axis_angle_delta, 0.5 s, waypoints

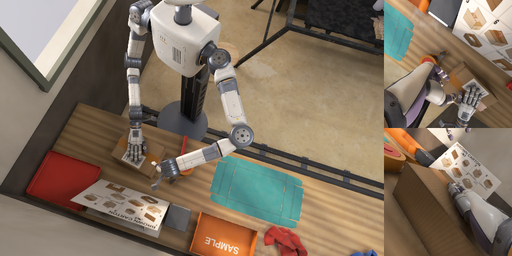R 506 62 851, 29 24 -93, 71 59 38, 32, tips 55 104 74, 26 145 95, 4 156 99, -19 147 95, -40 123 85. L 547 243 1037, 0 -79 -61, 10 -61 79, 24, tips 15 -19 124, 15 -74 125, 7 -43 74, -10 -40 66, -21 -39 60. Base. Camera 708 497 2241, -33 -19 -92, -61 79 6

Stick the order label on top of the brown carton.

right position: -0.1 -0.1 -0.7; rotation: -0.65 0.75 0.15 2.2; gripper: 1.6; thumb: 0.0 0.0 0.0; index: 0.2 -0.3 0.5; middle: 0.2 -0.6 0.6; ring: 0.2 -0.3 0.3; little: 0.0 0.0 0.0
left position: 0.1 0.1 -0.1; rotation: -0.75 0.60 0.28 0.1; gripper: 2.5; thumb: 0.0 0.0 0.0; middle: 0.0 0.0 0.0; ring: 0.0 0.0 -0.1; little: 0.1 0.0 0.0
base: 0.0 0.0 0.0
